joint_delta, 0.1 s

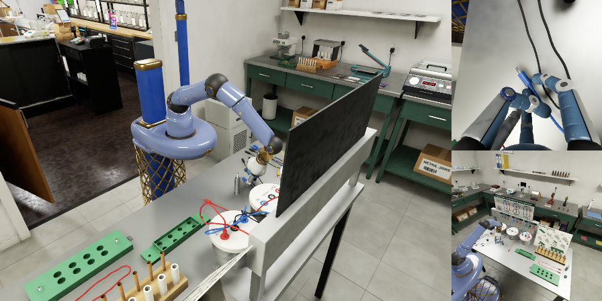R joints 9 56 18 81 -13 73 11, 493 20 19, -46 0 -89, 89 0 -46, 29, tips 0 28 102, 16 10 146, -18 10 146. Torso joints 580. Base. Camera 1103 -832 794, -56 65 -51, 75 66 2

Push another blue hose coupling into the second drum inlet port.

R497508499483500508499499t500500500i500500500m500501501 B500500500
